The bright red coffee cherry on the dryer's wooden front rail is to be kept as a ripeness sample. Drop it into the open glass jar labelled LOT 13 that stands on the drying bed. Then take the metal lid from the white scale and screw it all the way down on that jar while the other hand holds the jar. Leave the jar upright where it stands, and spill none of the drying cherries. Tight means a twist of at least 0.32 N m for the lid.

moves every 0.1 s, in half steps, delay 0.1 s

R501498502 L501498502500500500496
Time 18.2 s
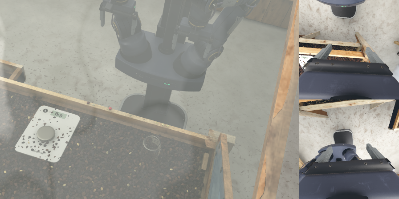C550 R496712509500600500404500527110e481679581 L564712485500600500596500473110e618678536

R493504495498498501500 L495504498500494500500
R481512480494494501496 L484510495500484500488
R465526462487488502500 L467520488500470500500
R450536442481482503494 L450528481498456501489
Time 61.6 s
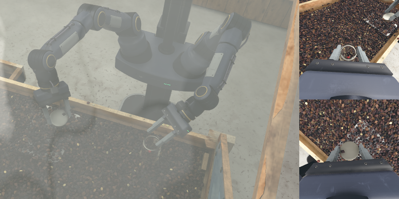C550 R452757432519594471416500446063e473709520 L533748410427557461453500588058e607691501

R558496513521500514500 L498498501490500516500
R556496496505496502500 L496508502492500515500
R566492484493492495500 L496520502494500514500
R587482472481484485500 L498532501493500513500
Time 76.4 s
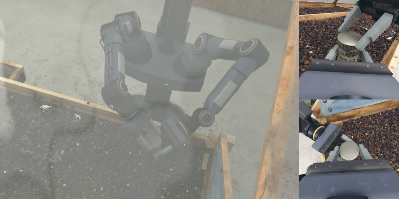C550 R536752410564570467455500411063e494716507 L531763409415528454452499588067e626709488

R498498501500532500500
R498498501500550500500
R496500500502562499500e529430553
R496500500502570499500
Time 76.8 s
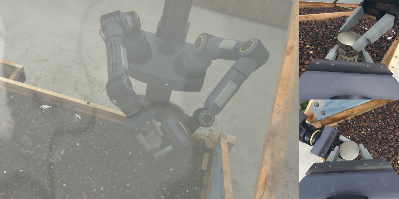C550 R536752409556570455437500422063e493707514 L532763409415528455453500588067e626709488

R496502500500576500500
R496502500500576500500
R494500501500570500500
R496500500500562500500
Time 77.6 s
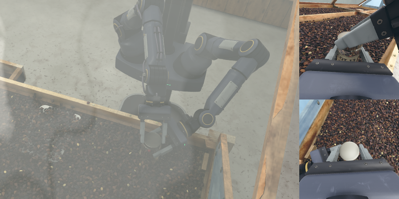C550 R534752409501569428400499498063e527695528 L532763410414527457455500589067e626709488

hold
R502500504
hold
hold
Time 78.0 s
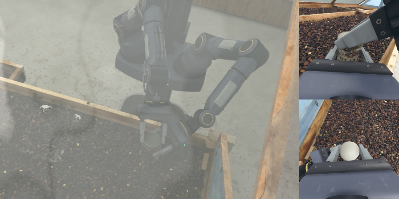C550 R534752409500569428400500499063e527695528 L531763410414527457455500589067e626708488

L499498498500494500500
hold
hold
hold
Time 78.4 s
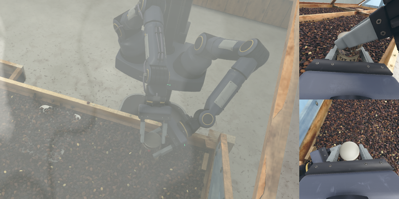C550 R534752409500569428400500500063e528695528 L532763410414527457455500589067e626708488

hold
hold
hold
hold
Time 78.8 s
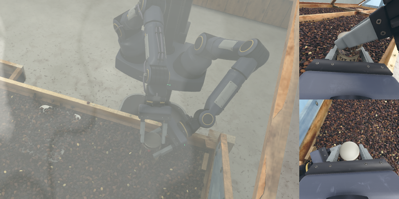C550 R534752409500569428400500499063e528695528 L532763410414527457455500589067e626708488

hold
hold
hold
hold
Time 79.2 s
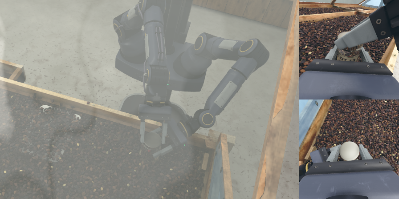C550 R534752409500569428400500499063e528695528 L532763410414527457455500589067e626709488

hold
hold
hold
hold
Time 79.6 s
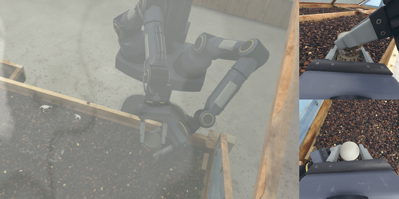C550 R534752409500569428400500499063e528695528 L532763410414527457455500589067e626709488

hold
hold
hold
hold
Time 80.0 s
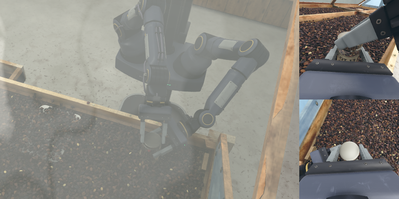C550 R534752409500569428400500499063e528695528 L532763410414527457455500589067e626709488

hold
hold
hold
hold
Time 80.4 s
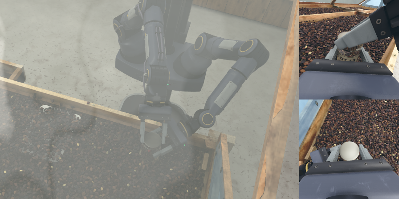C550 R534752409500569428400500500063e528695528 L532763410414527457455500589067e626709488

hold
hold
hold
hold
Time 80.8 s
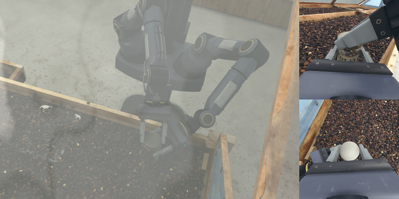C550 R534752409500569428400500500063e528695528 L532763410414527457455500589067e626709488

hold
hold
hold
hold
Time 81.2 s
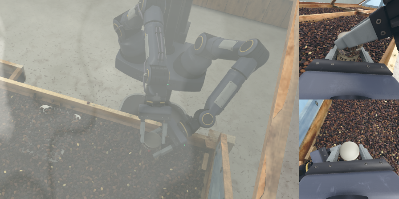C550 R534752409500569428400500500063e528695528 L532763410414527457455500589067e626709488

hold
hold
hold
hold
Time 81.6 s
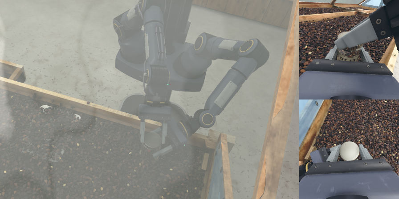C550 R534752409500569428400500500063e528695528 L532763410414527457455500589067e626709488

hold
hold
hold
hold
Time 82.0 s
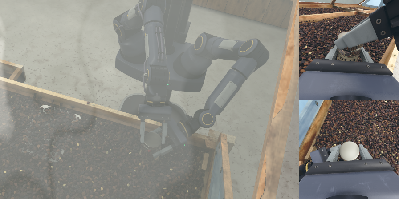C550 R534752409500569428400500500063e528695528 L532763410414527457455500589067e626709488

hold
hold
hold
hold
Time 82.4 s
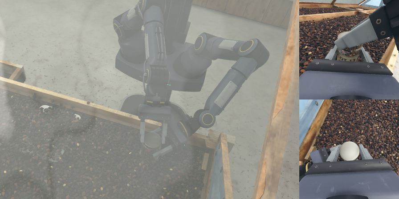C550 R534752409500569428400500500063e528695528 L532763410414527457455500589067e626709488

hold
hold
hold
hold
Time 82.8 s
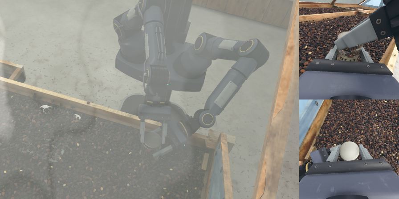C550 R534752409500569428400500500063e528695528 L532763410414527457455500589067e626709488

hold
hold
hold
hold
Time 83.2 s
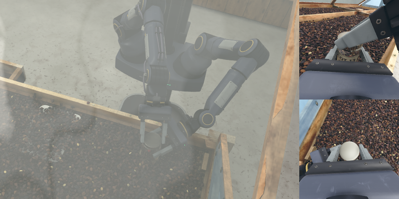C550 R534752409500569428400500500063e528695528 L532763410414527457455500589067e626709488

hold
R500498504500504500521 L499498498500494500527
hold
hold
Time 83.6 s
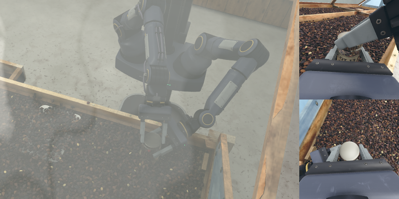C550 R534752409500569428400500499063e528695528 L531763410414527457455500589067e626709488

hold
hold
hold
R499496503 L502496504
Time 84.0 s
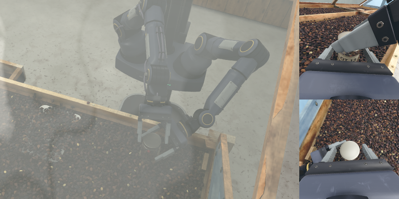C550 R534752409499569428400500501084e528695528 L532763409415527455453500589094e626709488

R498480510 L514492511501498497500
R497462520 L531486522
R487446540502498499500 L553476534502500495500
R475440560504496500500 L567468540504500491500
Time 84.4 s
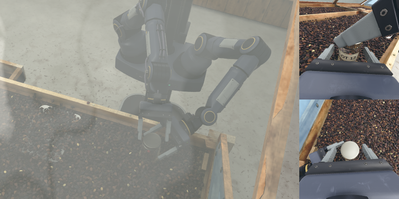C550 R534749410499569428400500501084e528694530 L535762411416528454452500588094e628706491

R461440578504494500500 L575456545505500488500
R455452588506492499500 L575448545507502487500
R452456587507492501500e452460574 L573444541507502487500
R456462581507494501500 L566448541507500487500
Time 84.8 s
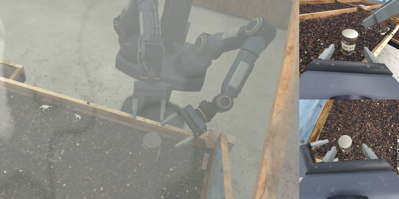C550 R527737425502572430400500497084e519683544 L551753419418536456453500588094e631694506

R467470562504496500500 L549460531506500490500
R477480543504496500500 L533472521504500494500
R489492519 L515488508
R496496506
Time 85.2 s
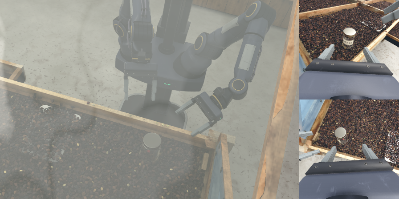C550 R520731439505574433400500493084e511678556 L562745426421543457452500588094e631687519

L499498503
hold
hold
hold
